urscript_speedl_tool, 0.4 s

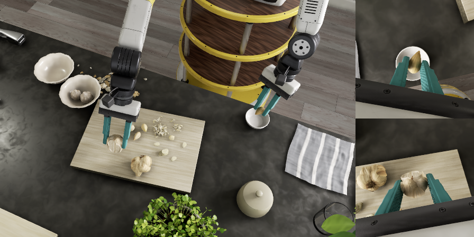R -175 866 425, -19 84 -50, -97 -10 20, 48. L 300 867 552, -24 94 -23, -70 0 72, 24. Camera 951, 2 86 51, 100 -2 0

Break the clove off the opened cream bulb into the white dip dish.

speedl(in_tool([0.000, 0.000, 0.000, 0.00, 0.00, 0.00]), a=5) # right
rq_move(164) # right
speedl(in_tool([-0.023, -0.002, 0.088, 0.00, 0.00, 0.00]), a=5) # left
rq_move(219) # left
